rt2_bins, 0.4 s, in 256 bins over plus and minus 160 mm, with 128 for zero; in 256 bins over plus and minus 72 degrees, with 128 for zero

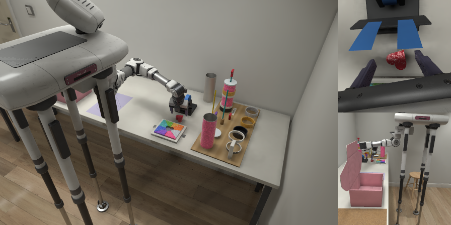R 594 -230 55, 29 11 -95, 33 -94 -1, 84. Base. Camera -443 -884 1003, 65 46 -61, 58 -81 0

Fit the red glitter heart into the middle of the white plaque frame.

0 128 128 112 128 128 128 118 128 128 128
